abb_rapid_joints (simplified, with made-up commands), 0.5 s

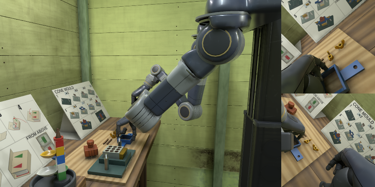R joints 27 16 12 108 28 -101 -47, 423 -337 140, 0 0 -100, 94 34 0, 18, tips 15 24 125, 15 69 126, 7 44 75, -10 40 66, -21 39 60. L joints -19 47 -72 65 7 -78 82, 450 -158 33, 0 0 -100, -100 4 0, 43, tips 15 -6 124, 15 -86 125, 6 -44 74, -10 -41 66, -21 -39 59. Torso joints 660. Base. Camera 166 764 427, 21 -96 -18, -98 -22 -1
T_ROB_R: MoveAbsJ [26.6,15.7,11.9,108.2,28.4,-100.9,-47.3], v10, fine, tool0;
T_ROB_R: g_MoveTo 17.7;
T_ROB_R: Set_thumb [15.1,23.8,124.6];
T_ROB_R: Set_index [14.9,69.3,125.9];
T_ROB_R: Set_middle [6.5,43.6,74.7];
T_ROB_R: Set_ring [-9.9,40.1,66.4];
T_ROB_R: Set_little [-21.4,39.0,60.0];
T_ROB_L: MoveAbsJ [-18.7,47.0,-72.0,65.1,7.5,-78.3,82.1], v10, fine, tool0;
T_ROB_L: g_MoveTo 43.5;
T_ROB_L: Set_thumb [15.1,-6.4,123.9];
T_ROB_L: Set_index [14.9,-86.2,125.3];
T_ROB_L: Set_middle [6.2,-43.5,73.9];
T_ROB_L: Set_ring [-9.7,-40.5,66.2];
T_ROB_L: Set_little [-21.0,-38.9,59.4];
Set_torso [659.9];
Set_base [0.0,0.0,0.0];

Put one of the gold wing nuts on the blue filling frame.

T_ROB_R: MoveAbsJ [26.6,15.6,11.9,108.3,28.4,-100.9,-47.3], v10, fine, tool0;
T_ROB_R: g_MoveTo 17.9;
T_ROB_R: Set_thumb [14.8,23.8,124.6];
T_ROB_R: Set_index [14.7,69.5,125.9];
T_ROB_R: Set_middle [6.5,43.6,74.8];
T_ROB_R: Set_ring [-9.9,40.1,66.6];
T_ROB_R: Set_little [-21.1,39.0,60.0];
T_ROB_L: MoveAbsJ [-17.9,48.2,-70.9,68.8,8.3,-82.0,80.5], v60, fine, tool0;
T_ROB_L: g_MoveTo 26.2;
T_ROB_L: Set_thumb [17.1,-37.3,120.3];
T_ROB_L: Set_index [17.3,-58.4,121.4];
T_ROB_L: Set_middle [6.2,-43.6,68.6];
T_ROB_L: Set_ring [-9.6,-40.5,60.9];
T_ROB_L: Set_little [-20.2,-40.0,54.2];
Set_base [0.2,0.0,0.0];
